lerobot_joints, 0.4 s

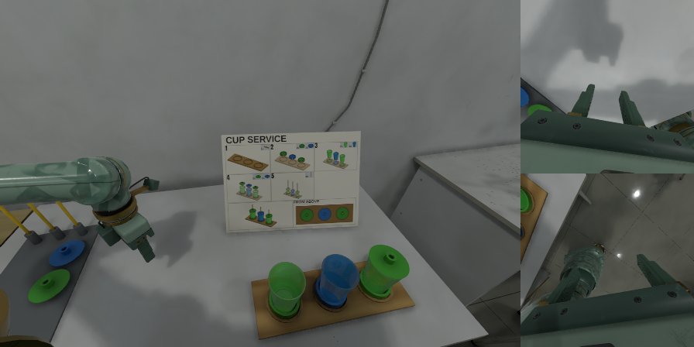R joints 65 83 -33 141 153 -136 111, 324 -336 236, 0 -1 -100, -4 -100 1, 102. L joints 72 102 -76 137 109 -89 54, 303 410 110, 0 -1 -100, -15 -99 1, 45. Torso joints 248. Base. Head 27 37. Camera 182 40 541, 71 36 -60, 46 -89 0
{"right_j1.pos": 64.7, "right_j2.pos": 82.9, "right_j3.pos": -32.9, "right_j4.pos": 140.7, "right_j5.pos": 153.4, "right_j6.pos": -135.5, "right_j7.pos": 110.6, "right_grip.pos": 93, "left_j1.pos": 71.5, "left_j2.pos": 102.4, "left_j3.pos": -76.0, "left_j4.pos": 136.8, "left_j5.pos": 109.4, "left_j6.pos": -88.6, "left_j7.pos": 53.6, "left_grip.pos": 41, "t1.pos": 248.1, "forward.pos": 0.0, "left.pos": 0.0, "turn_left.pos": 0.0, "pan.pos": 27.1, "tilt.pos": 37.1}

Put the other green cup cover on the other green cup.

{"right_j1.pos": 64.9, "right_j2.pos": 82.9, "right_j3.pos": -32.9, "right_j4.pos": 140.7, "right_j5.pos": 153.7, "right_j6.pos": -135.8, "right_j7.pos": 110.9, "right_grip.pos": 93, "left_j1.pos": 75.2, "left_j2.pos": 118.5, "left_j3.pos": -87.9, "left_j4.pos": 130.9, "left_j5.pos": 107.8, "left_j6.pos": -77.6, "left_j7.pos": 26.9, "left_grip.pos": 41, "t1.pos": 247.4, "forward.pos": 0.1, "left.pos": -0.1, "turn_left.pos": 0.0, "pan.pos": 27.1, "tilt.pos": 37.1}
